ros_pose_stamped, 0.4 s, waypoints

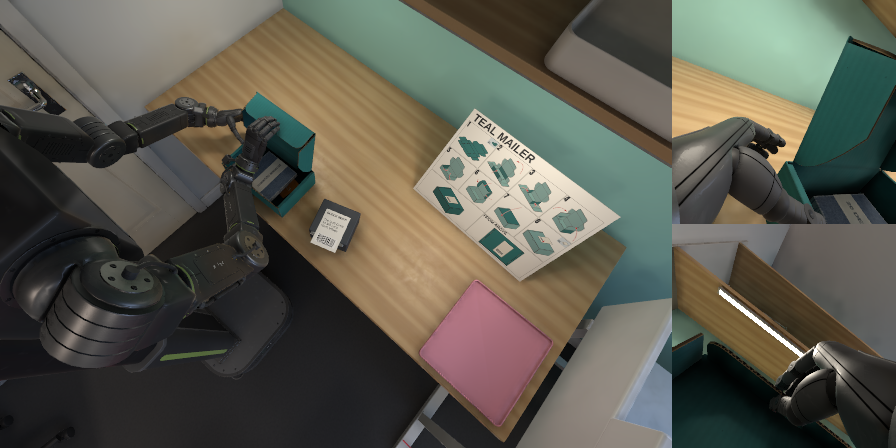R 533 59 1017, 99 6 -11, 11 0 99, 0, tips 13 34 104, 18 44 105, 3 45 106, -11 45 103, -23 46 91. L 528 173 876, -1 -93 -37, -100 1 0, 80, tips 18 7 104, 18 -85 106, 4 -85 105, -11 -85 102, -23 -85 87. Base. Camera 212 -432 1736, 27 21 -94, 64 -77 1
right_pose: {position: {x: 0.5326, y: 0.0587, z: 1.0170}, orientation: {x: 0.513, y: 0.539, z: 0.487, w: 0.458}}
right_gripper: {position: 0.0000}
right_thumb: {thumb_x: 0.0126, thumb_y: 0.0340, thumb_z: 0.1037}
right_index: {index_x: 0.0180, index_y: 0.0438, index_z: 0.1045}
right_middle: {middle_x: 0.0028, middle_y: 0.0454, middle_z: 0.1059}
right_ring: {ring_x: -0.0112, ring_y: 0.0446, ring_z: 0.1030}
right_little: {little_x: -0.0228, little_y: 0.0460, little_z: 0.0908}
left_pose: {position: {x: 0.5284, y: 0.1730, z: 0.8757}, orientation: {x: 0.582, y: -0.589, z: 0.395, w: 0.398}}
left_gripper: {position: 0.0798}
left_thumb: {thumb_x: 0.0184, thumb_y: 0.0074, thumb_z: 0.1038}
left_index: {index_x: 0.0181, index_y: -0.0850, index_z: 0.1056}
left_middle: {middle_x: 0.0037, middle_y: -0.0848, middle_z: 0.1055}
left_ring: {ring_x: -0.0106, ring_y: -0.0855, ring_z: 0.1024}
left_little: {little_x: -0.0235, little_y: -0.0850, little_z: 0.0874}
base: {forward: 0.0000, left: 0.0000, turn_left: 0.000}

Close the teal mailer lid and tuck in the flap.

right_pose: {position: {x: 0.5121, y: 0.0583, z: 1.0423}, orientation: {x: 0.587, y: 0.609, z: 0.395, w: 0.358}}
right_thumb: {thumb_x: 0.0169, thumb_y: 0.0624, thumb_z: 0.0873}
right_index: {index_x: 0.0164, index_y: 0.0295, index_z: 0.0974}
right_middle: {middle_x: 0.0043, middle_y: 0.0335, middle_z: 0.0998}
right_ring: {ring_x: -0.0097, ring_y: 0.0388, ring_z: 0.1004}
right_little: {little_x: -0.0229, little_y: 0.0460, little_z: 0.0908}
left_pose: {position: {x: 0.5279, y: 0.1708, z: 0.8712}, orientation: {x: 0.582, y: -0.592, z: 0.399, w: 0.390}}
left_gripper: {position: 0.0648}
left_thumb: {thumb_x: -0.0003, thumb_y: 0.0002, thumb_z: 0.1032}
left_index: {index_x: 0.0180, index_y: -0.0843, index_z: 0.1056}
left_middle: {middle_x: 0.0037, middle_y: -0.0846, middle_z: 0.1054}
left_ring: {ring_x: -0.0105, ring_y: -0.0853, ring_z: 0.1023}
left_little: {little_x: -0.0234, little_y: -0.0844, little_z: 0.0879}
base: {forward: -0.0001, left: 0.0001, turn_left: 0.000}
